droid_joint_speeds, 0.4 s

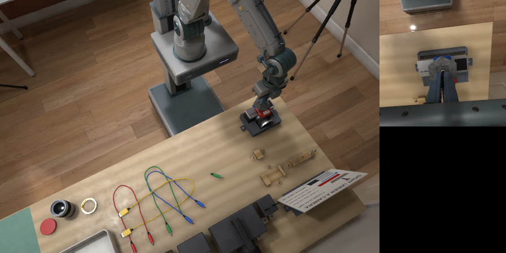R joints 1 17 15 107 -4 56 16, 509 88 994, 0 1 -100, 2 100 1, 4. Torso joints 476. Base. Camera 820 -374 1841, -37 17 -91, 46 89 -2

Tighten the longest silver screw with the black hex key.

[0.27, 0.02, 0.34, 0.01, -0.14, 0.01, -1.97, 1.00, 0.000, 0.000, 0.000, 0.000]
